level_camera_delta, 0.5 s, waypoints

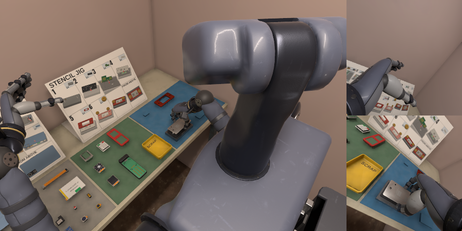R 29 774 734, -1 100 -1, -77 0 64, 31, tips 15 15 125, 14 79 126, 6 45 63, -10 43 56, -22 41 51. L -354 383 492, 49 9 87, 82 29 -49, 96, tips 15 12 123, 21 -106 124, 4 -106 125, -13 -107 122, -28 -104 102. Base. Camera 824, 0 70 71, 100 0 0

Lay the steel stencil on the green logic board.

R500503500500500500486t500515498i502485498m500500500r500499500l501499501 L500500500500500500500 B500500500
